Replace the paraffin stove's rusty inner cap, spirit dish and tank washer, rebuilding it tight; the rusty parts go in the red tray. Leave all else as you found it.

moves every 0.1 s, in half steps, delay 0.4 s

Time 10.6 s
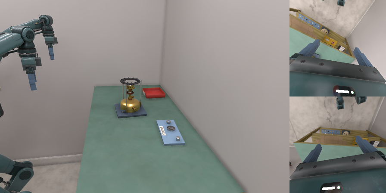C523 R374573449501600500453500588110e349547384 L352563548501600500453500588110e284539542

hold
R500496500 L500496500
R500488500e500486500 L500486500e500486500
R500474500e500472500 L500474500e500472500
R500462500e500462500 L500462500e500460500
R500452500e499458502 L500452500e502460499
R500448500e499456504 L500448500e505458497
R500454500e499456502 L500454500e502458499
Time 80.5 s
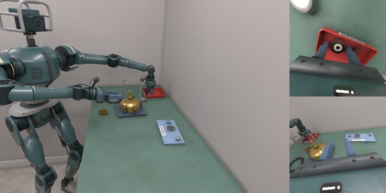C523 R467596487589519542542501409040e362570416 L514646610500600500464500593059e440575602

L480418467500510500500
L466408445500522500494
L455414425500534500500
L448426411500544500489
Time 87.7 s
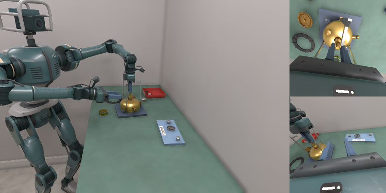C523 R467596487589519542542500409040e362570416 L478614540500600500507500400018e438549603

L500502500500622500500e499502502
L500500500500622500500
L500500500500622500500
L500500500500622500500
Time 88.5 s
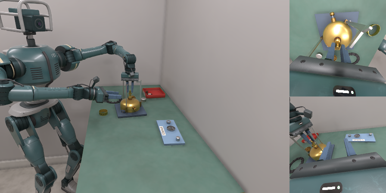C523 R467596487589519542542501409040e362570416 L477614540500600500401500513018e439552604

L500500500500620500500
L500500500500620500500
L500500500500604500482
L500500500502524501500e501498498
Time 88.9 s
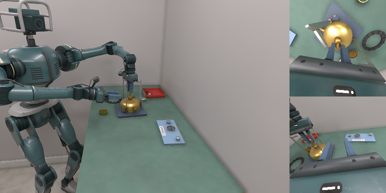C523 R467596487589519542542501409040e362570416 L477614540501600500448501586018e439553604

L500500500500434500500
L501500498500388500500e499490498
L500500500500378500500
L500500500500378500500
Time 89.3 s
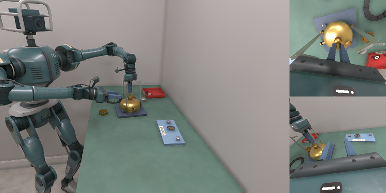C523 R467596487589519542542500409040e362570416 L477614540501600500521500598011e439555604

L500500500500376500500e498490499
L500500500500378500500
L500500500500376500500
L500500500500378500500
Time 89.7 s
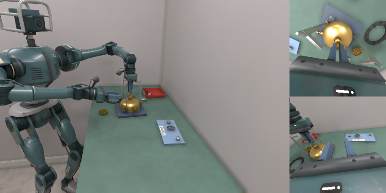C523 R467596487589519542542501409040e362570416 L477614540500600500446500584010e439553604

L500500500500378500500e498490499
L500500500500378500500
L498500499500376500500
L498500499500376500500
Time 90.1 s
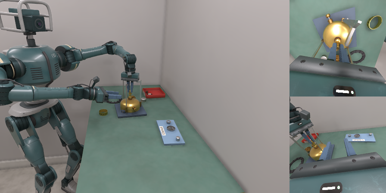C523 R467596487589519542542501409040e362570416 L478614540500600500400500510010e439552604

L498500499500376500500e498490499
L498500499500378500500
L498500499500378500500
L498500499500380500500
